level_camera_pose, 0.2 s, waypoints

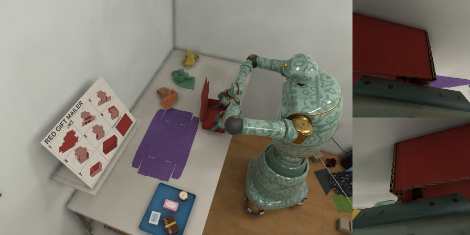R 269 1275 1262, -51 85 14, -25 1 -97, 9. L 222 1276 1057, -53 85 5, -23 -9 -97, 19. Base. Camera 1296, 0 74 67, 100 0 0
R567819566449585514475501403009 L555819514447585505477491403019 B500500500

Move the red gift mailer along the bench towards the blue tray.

R567820565447584516476503403000 L555822514445584503479490403018
